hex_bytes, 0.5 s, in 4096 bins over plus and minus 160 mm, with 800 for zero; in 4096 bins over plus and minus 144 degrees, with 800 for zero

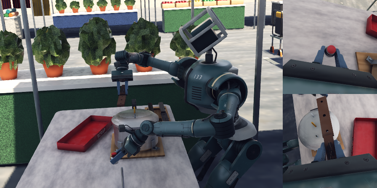R -125 547 1798, 0 82 -57, -100 1 1, 27. L -151 713 1386, -74 67 7, 9 0 100, 31. Base. Camera 793, -1 30 96, 100 5 0

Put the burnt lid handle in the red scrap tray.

664E618027C77FA854FFF800800800800800800FFC800800800
